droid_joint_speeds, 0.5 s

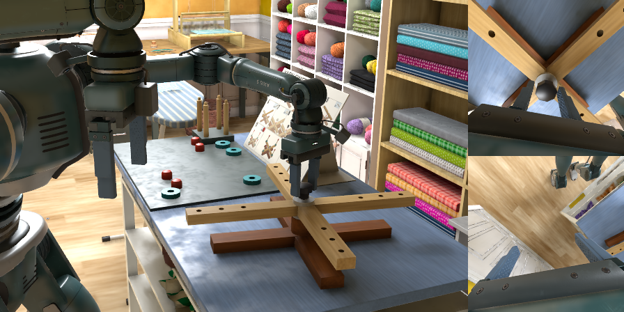R joints -8 126 29 110 -51 93 -147, 353 -326 360, 0 0 -100, 0 100 0, 110. L joints 92 37 -96 75 -87 85 1, 557 228 131, 0 -1 -100, -61 -80 1, 46. Torso joints 400. Base. Camera 614 -1028 634, -16 93 -33, 99 17 0

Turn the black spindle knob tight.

[0.00, 0.00, 0.00, 0.00, 0.00, 0.00, 0.00, 0.00, 0.05, 0.00, -0.08, 0.00, 0.06, -0.04, 1.93, 0.58, -0.002, 0.000, 0.000, 0.000]
